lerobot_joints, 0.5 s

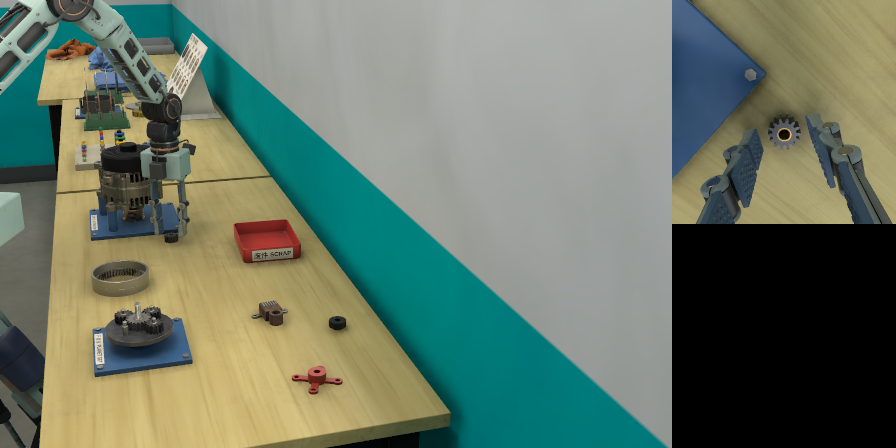R joints -41 42 16 103 -18 37 -14, 328 398 817, 0 0 -100, 99 -14 0, 46. Torso joints 335. Base. Camera 921 -1327 1486, -11 93 -35, 99 12 1
{"j1.pos": -41.0, "j2.pos": 42.1, "j3.pos": 15.9, "j4.pos": 102.9, "j5.pos": -17.9, "j6.pos": 37.3, "j7.pos": -14.5, "grip.pos": 33, "t1.pos": 335.0, "forward.pos": 0.0, "left.pos": 0.0, "turn_left.pos": 0.0}

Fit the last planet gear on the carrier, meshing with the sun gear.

{"j1.pos": -41.6, "j2.pos": 43.4, "j3.pos": 15.1, "j4.pos": 103.1, "j5.pos": -18.3, "j6.pos": 35.6, "j7.pos": -13.5, "grip.pos": 33, "t1.pos": 335.0, "forward.pos": 0.0, "left.pos": 0.0, "turn_left.pos": 0.0}
